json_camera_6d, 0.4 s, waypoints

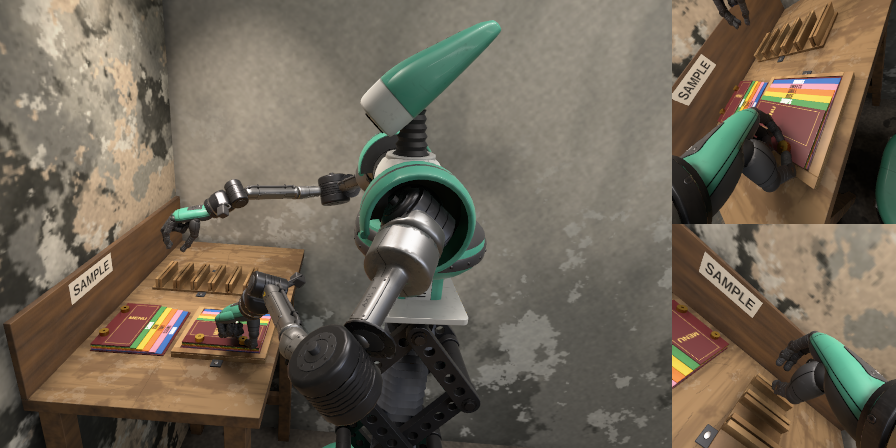R -443 59 1204, -39 88 28, -91 -32 -26, 21, tips 15 29 125, 24 65 125, 6 65 125, -10 40 66, -21 39 60. L -213 274 984, -7 94 34, 75 27 -61, 6, tips 18 -31 106, 18 -61 108, 7 -45 63, -10 -43 56, -22 -42 51. Base. Camera 1500, 6 -94 -35
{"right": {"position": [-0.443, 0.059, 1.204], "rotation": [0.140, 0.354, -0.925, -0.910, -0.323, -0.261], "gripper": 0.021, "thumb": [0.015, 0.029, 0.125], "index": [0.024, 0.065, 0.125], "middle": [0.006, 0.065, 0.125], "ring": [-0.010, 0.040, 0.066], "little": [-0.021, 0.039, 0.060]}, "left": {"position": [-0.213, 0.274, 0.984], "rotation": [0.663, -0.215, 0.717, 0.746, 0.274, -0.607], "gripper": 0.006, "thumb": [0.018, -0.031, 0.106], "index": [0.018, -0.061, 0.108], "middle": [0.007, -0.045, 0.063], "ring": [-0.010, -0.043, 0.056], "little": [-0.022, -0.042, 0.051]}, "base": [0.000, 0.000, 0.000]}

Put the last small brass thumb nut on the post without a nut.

{"right": {"position": [-0.443, 0.058, 1.205], "rotation": [0.140, 0.353, -0.925, -0.910, -0.324, -0.261], "gripper": 0.021, "thumb": [0.015, 0.028, 0.124], "index": [0.024, 0.065, 0.125], "middle": [0.006, 0.065, 0.125], "ring": [-0.010, 0.040, 0.066], "little": [-0.021, 0.040, 0.059]}, "left": {"position": [-0.214, 0.275, 0.986], "rotation": [0.983, 0.002, 0.185, 0.173, 0.349, -0.921], "gripper": 0.000, "thumb": [0.020, -0.046, 0.098], "index": [0.022, -0.045, 0.099], "middle": [0.007, -0.044, 0.063], "ring": [-0.010, -0.043, 0.056], "little": [-0.021, -0.041, 0.052]}, "base": [0.000, 0.000, 0.000]}
